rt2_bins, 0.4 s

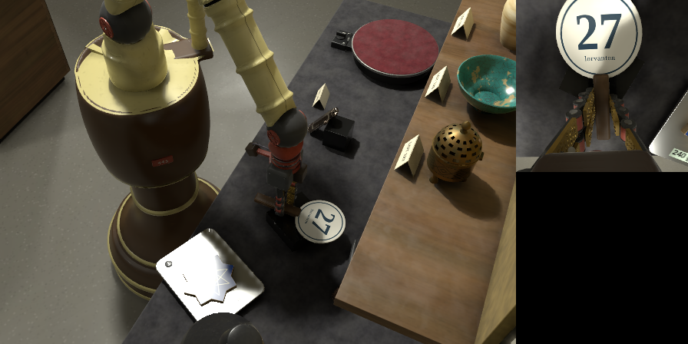R 533 241 72, -1 0 -100, 72 -69 -1, 23. Camera 1221 -54 1167, -58 20 -79, 33 94 -1

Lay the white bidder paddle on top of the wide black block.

0 127 129 121 128 128 128 150
